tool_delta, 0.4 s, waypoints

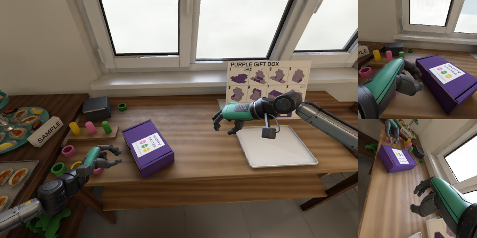R 169 424 381, -7 98 17, -88 -14 45, 31, tips 15 24 125, 24 70 125, 6 69 125, -10 40 66, -22 39 59. L -230 511 318, 57 70 43, 39 23 -89, 15, tips 15 -32 124, 23 -62 125, 7 -62 125, -10 -40 66, -22 -39 59. Base. Head -3 40. Camera 589, 0 70 72, 100 0 0

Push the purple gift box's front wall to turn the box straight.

R500500500500500500501t500500500i500500500r500500500l500500500 L493506523492508491501t500499500i500500500m500500500r500500500l501500500 B500500500
